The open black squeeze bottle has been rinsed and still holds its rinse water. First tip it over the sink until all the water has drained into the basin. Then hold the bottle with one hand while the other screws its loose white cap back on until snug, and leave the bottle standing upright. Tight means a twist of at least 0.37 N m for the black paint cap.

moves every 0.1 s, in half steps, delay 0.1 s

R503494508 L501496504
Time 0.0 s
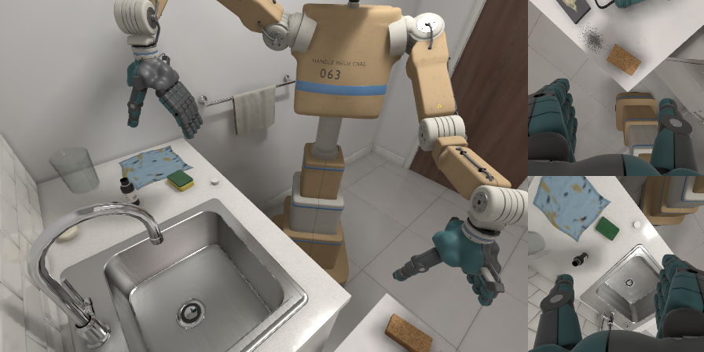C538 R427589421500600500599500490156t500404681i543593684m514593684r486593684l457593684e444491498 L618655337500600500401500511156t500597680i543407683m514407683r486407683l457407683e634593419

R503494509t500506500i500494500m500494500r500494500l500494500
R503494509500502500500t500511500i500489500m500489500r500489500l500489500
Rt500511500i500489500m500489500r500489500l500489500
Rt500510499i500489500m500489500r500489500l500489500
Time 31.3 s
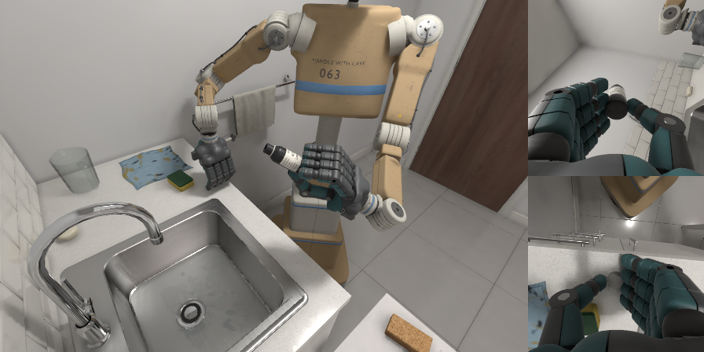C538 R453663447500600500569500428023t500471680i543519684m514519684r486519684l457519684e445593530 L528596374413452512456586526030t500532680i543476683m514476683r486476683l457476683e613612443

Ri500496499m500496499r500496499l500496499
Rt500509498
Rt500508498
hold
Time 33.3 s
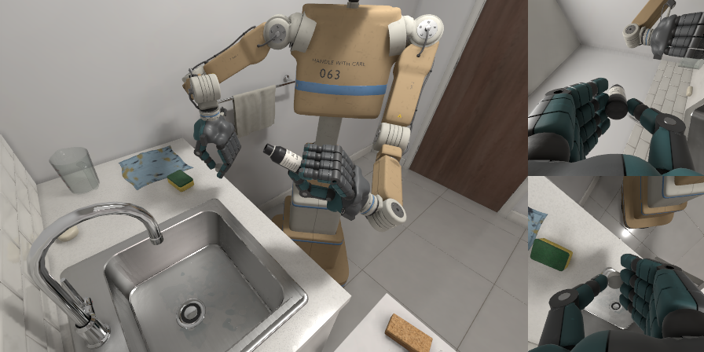C538 R465628426507600500599493490021t500472680i543519684m514519684r486519684l457518684e437585502 L528596374413452512456586526030t500532680i543476683m514476683r486476683l457476683e613612443

R522420443474438482500
R522420443472442480500
R520420444472446480500
R520420444472448482500
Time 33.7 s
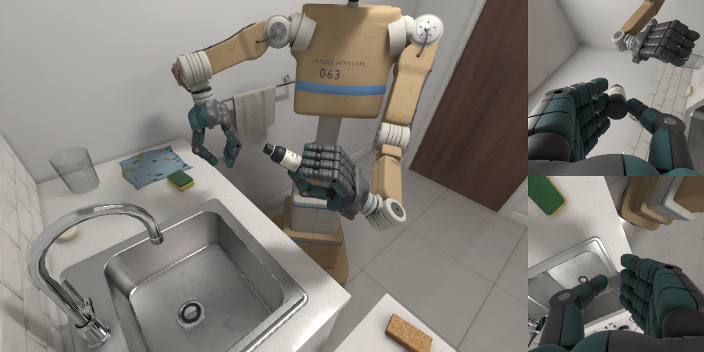C538 R469613415521597489594483531021t500472680i543519684m514519684r486519684l457518684e433575498 L527596374413452512456586526030t500532680i543476683m514476683r486476683l457476683e613612443

R522420443473448484500
R524422442473446484500
R528424443473442484500
R530428447473440484500
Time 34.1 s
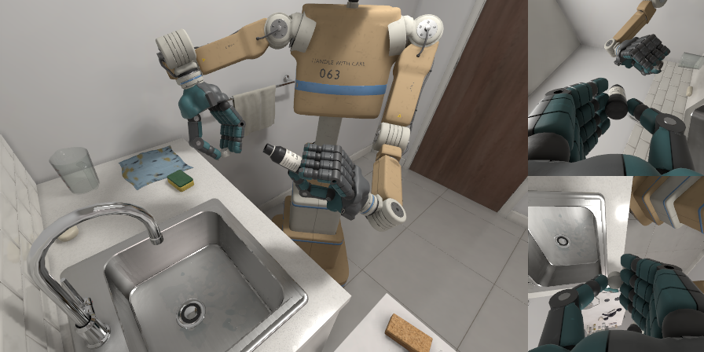C538 R473597402538591483571483568021t500472680i543519684m514519684r486519684l457518684e432569489 L528596374413452512456586526030t500532680i543476683m514476683r486476683l457476683e613612443

R530430447470440483500
R532432448468442482500 Lt500484496
R535436449465442481500
R539444450465446479500
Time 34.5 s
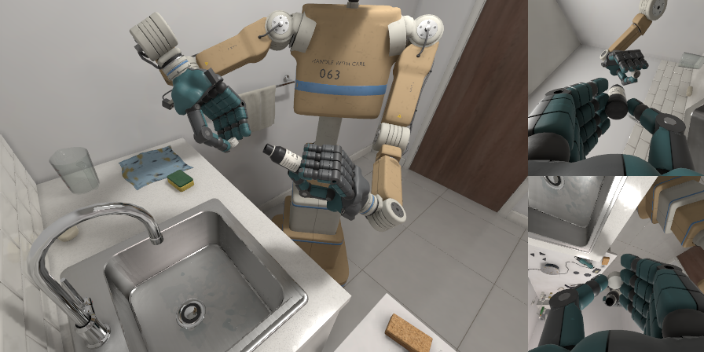C538 R479582390557581486532494595021t500472680i543519684m514519684r486519684l457518684e437571473 L527596374413452512456586526030t500532680i543476683m514476683r486476683l457476683e613613444

R551458454465454481500
R562474460470464483500
R556492478481480488500
R542504491490492495500
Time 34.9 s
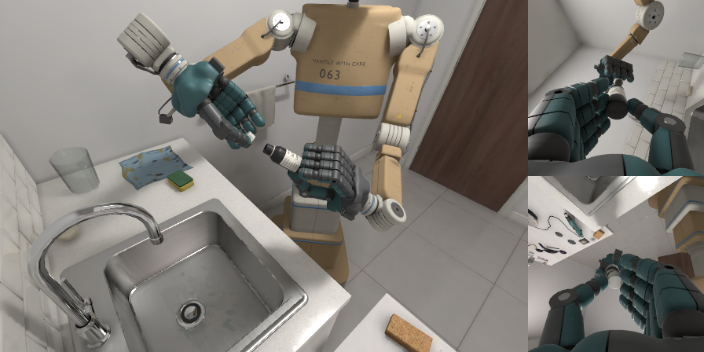C538 R490574380572569490500514599021t500472680i543519684m514519684r486519684l457518684e446573458 L528596374413452512456586526030t500533680i543477683m514477683r486477683l457477683e613613444

R522504501
hold
hold
hold
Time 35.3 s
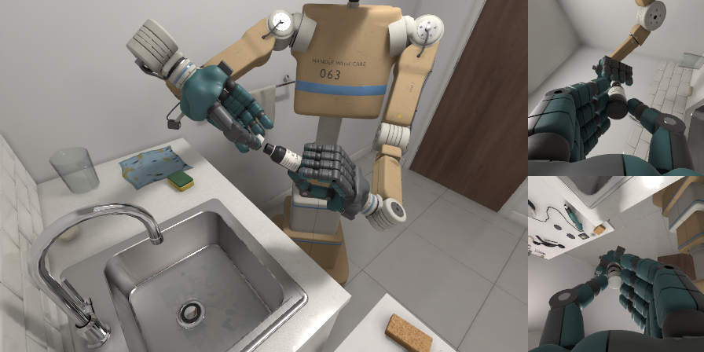C538 R494575379573568489499517599021t500472680i543519684m514519684r486519684l457518684e448575457 L527596374413452512456586526030t500533680i543477683m514477683r486477683l457477683e613613444

hold
R507500502
R509502501
R509502501
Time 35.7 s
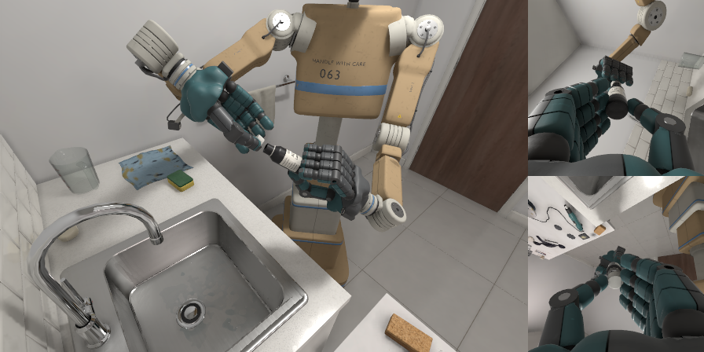C538 R495576379573568489499517599021t500472680i543519684m514519684r486519684l457518684e449576457 L528596374413452512456586526030t500533680i543477683m514477683r486477683l457477683e613613444

R509502501
R511502502
R511502502
R511500502
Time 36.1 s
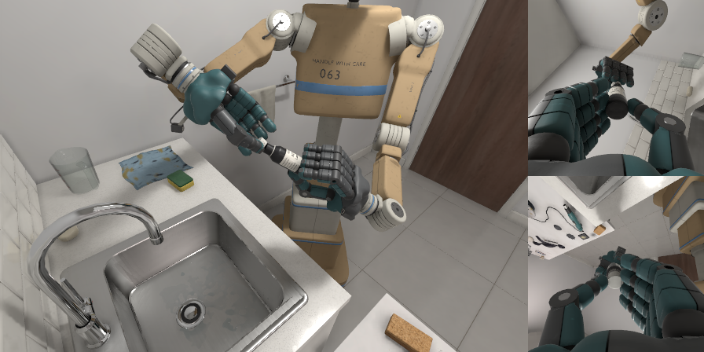C538 R496577378573568489499517599021t500472680i543519684m514519684r486519684l457518684e449577456 L527596374413452512456586526030t500533680i543477683m514477683r486477683l457477683e613613444

R511500502
R509502501499500496500
R507506502499500492500
R503506501501498485500
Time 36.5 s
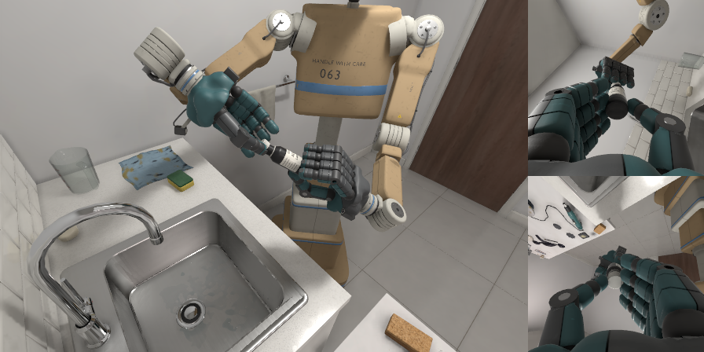C538 R497578378574566489499517598021t500472680i543519684m514519684r486519684l457518684e450578456 L528596374413452512456586526030t500533680i543477683m514477683r486477683l457477683e613613444

R501506502500496477500
R503506501499496473500
R505504502497496475500
R508502504498496482500
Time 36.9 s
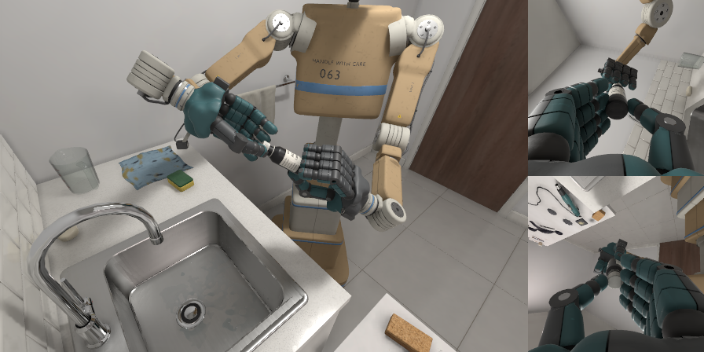C538 R498580378584553491500518598021t500472680i543519684m514519684r486519684l457518684e450581459 L527596374413452512456586526030t500533680i543477683m514477683r486477683l457477683e613613444

R511502502500498489500
R513502502501500496500
R513502502
R513502502
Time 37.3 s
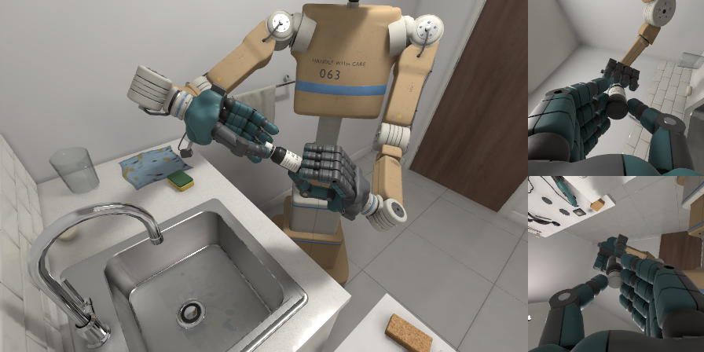C538 R499581378588546492499518598021t500472680i543518684m514518684r486519684l457518684e451583459 L528596374413452512456586526030t500533680i543477683m514477683r486477683l457477683e613613444

R503496503 L503496503
Rm500495498r500495498 L501494504
hold
hold
